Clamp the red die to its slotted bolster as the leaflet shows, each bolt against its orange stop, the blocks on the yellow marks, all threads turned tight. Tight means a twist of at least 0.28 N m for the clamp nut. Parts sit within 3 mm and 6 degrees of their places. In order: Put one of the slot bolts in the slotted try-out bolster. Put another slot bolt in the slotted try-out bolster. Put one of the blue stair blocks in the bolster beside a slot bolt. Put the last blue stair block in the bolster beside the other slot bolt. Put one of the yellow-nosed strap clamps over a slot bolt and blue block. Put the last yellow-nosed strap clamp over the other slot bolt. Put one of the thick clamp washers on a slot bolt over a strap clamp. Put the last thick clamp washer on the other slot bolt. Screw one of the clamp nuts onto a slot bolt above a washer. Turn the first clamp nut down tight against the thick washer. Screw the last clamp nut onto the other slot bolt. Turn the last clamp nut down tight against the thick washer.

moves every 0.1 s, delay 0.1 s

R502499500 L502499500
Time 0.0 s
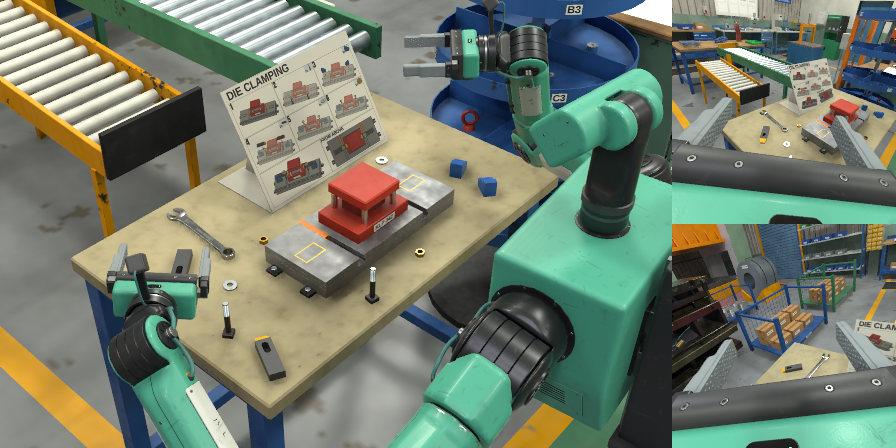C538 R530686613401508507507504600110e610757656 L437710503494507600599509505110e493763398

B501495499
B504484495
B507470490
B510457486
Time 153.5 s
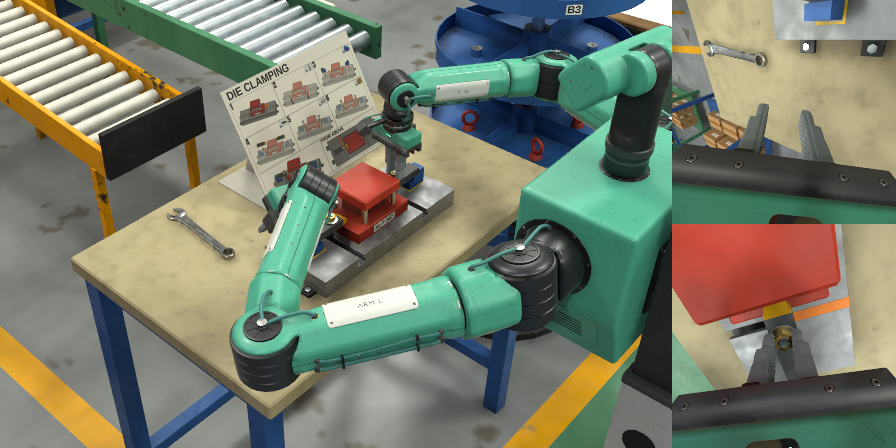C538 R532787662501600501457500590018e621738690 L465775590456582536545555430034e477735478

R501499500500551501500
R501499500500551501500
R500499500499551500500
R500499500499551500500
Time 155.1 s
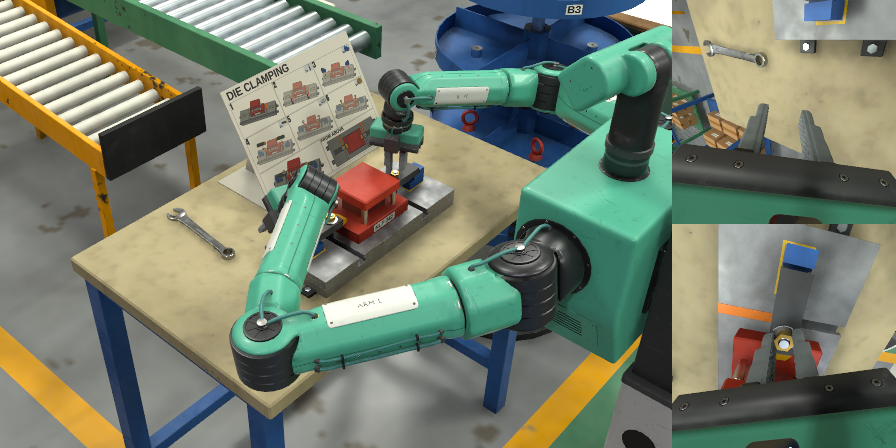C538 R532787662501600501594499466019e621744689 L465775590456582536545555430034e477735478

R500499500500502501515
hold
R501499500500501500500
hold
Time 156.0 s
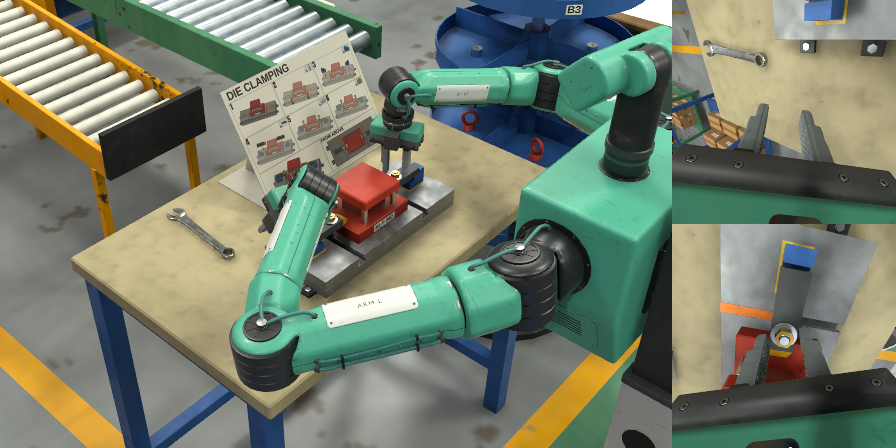C538 R532783663500600501594500466034e622742689 L465775590456582536545555430034e477735478

R523476524507486505500
R531480533510481507500
R535485538513477507500e551488512
R536491540515476506500e555490509
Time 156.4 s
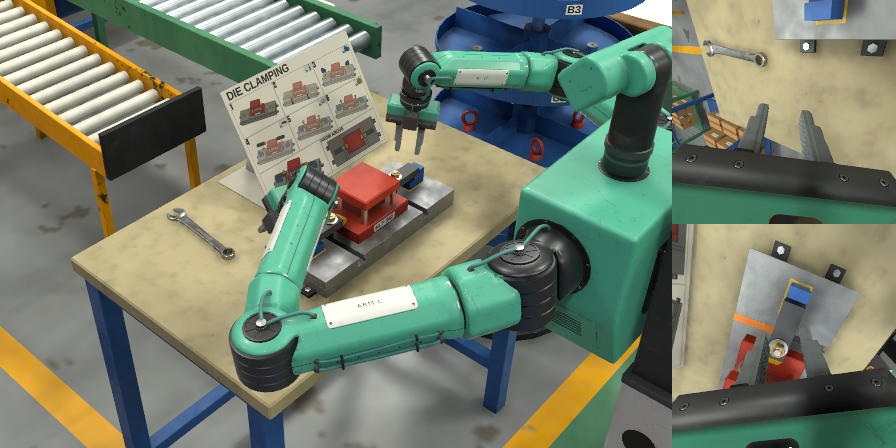C538 R543773675490599512599511490034e640736695 L465775590456582536545555430034e477735478

R536494540516476506500
R536496540517477505500
R536498540518477503500
R535501538518478502500
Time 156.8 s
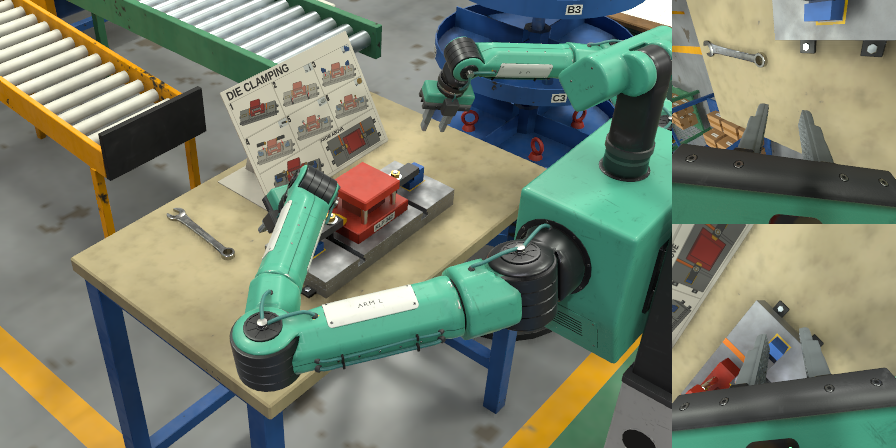C538 R558771693474592529594517529034e666734696 L465775590456582536545555430034e477735478

R534505537518481502500
R528507530515485501500
R519508520509491500500
R510506510504496500500
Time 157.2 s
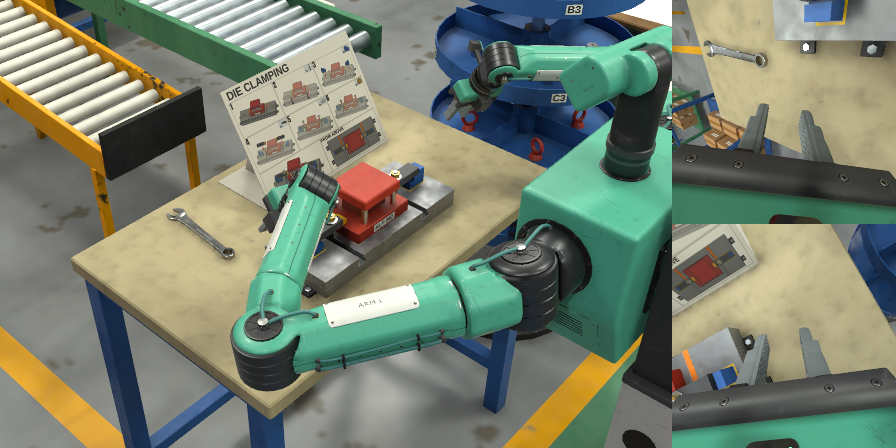C538 R571774708463583542583509556034e685735692 L466775590456582536545555430034e477735478

R504502503502499500500
hold
R500499499500500500500
hold
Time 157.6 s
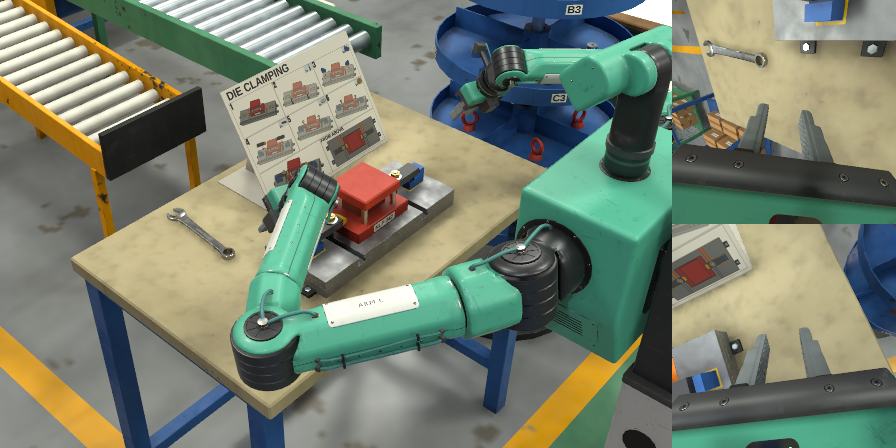C538 R572775710462582543581507558034e686735692 L465775590456582536545555430034e477735478

hold
hold
hold
hold
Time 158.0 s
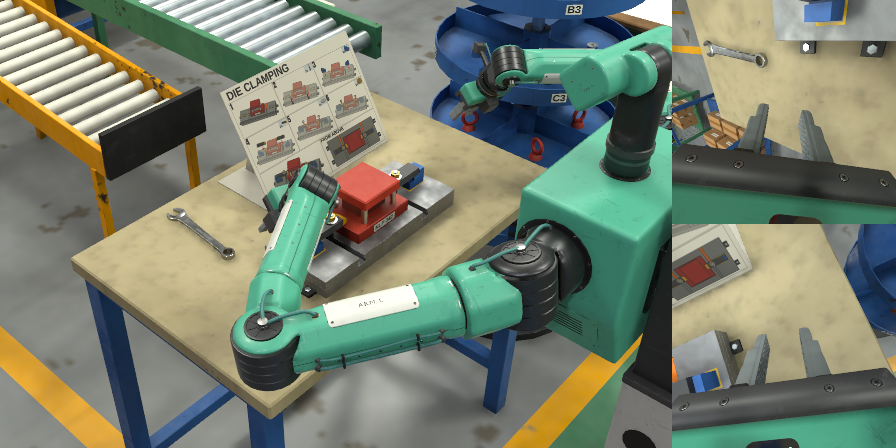C538 R572775710462582543581507558034e686735692 L465775590456582536545555430034e477735478

hold
hold
hold
hold
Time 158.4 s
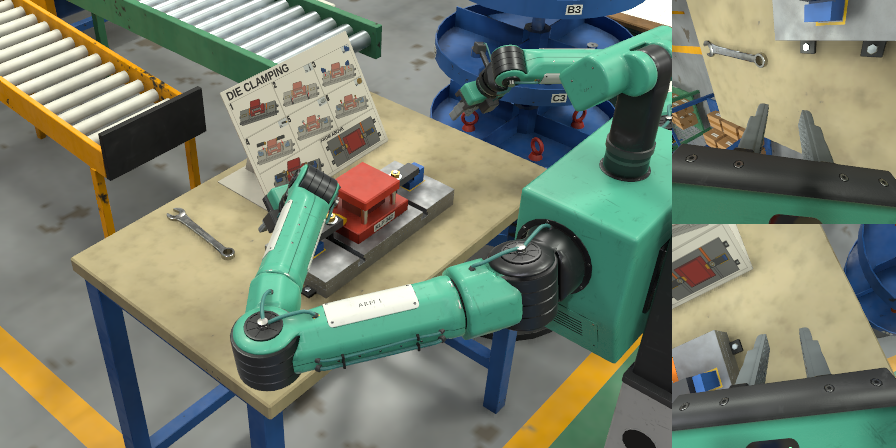C538 R572775710462582543581507558034e686735692 L465775590456582536545555430034e477735478

done
